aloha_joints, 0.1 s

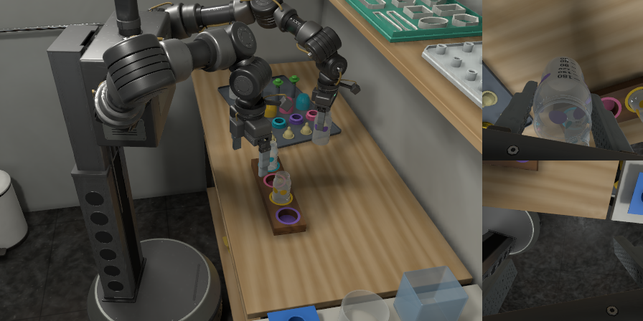R joints 155 47 -135 126 -74 36 -55, 395 -361 1180, 0 0 -100, 53 -85 0, 110. L joints 106 -3 -120 58 -72 30 -49, 628 69 1010, -1 1 -100, -35 -94 0, 56. Torso joints 761. Base. Camera 406 -1261 1855, -3 80 -61, 100 4 1
[1.851, -0.054, -2.101, 1.016, -1.254, 0.526, -0.857, 0.51, 2.704, 0.828, -2.358, 2.198, -1.286, 0.637, -0.966, 1.00, 0.761, 0.000, 0.000, 0.000]

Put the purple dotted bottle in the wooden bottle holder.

[1.800, -0.249, -2.202, 0.748, -1.244, 0.648, -0.901, 0.47, 2.704, 0.829, -2.358, 2.198, -1.286, 0.638, -0.966, 1.00, 0.761, 0.000, 0.000, 0.000]
